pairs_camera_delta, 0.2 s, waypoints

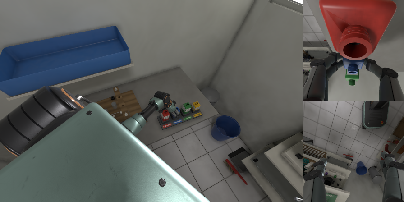R 516 358 368, 0 57 82, -77 -53 37, 126, tips 0 -75 146, 12 74 147, -12 74 147. L 170 68 900, 48 36 80, -34 -76 55, 38, tips 0 28 145, 12 -28 147, -12 -28 147. Base. Head 40 55. Camera 875, 0 -57 -82

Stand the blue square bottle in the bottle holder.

R: position x=+0 y=+0 z=+0 index index_x=+0 index_y=+0 index_z=+0 middle middle_x=+0 middle_y=+0 middle_z=+0 | L: position x=+0 y=+3 z=+5 grip=-15 thumb thumb_x=+0 thumb_y=-17 thumb_z=-5 index index_x=+0 index_y=+14 index_z=-3 middle middle_x=+0 middle_y=+14 middle_z=-3 | base forward=+0 left=+0 turn_left=+0.0 | head pan=-0.1 tilt=+0.0
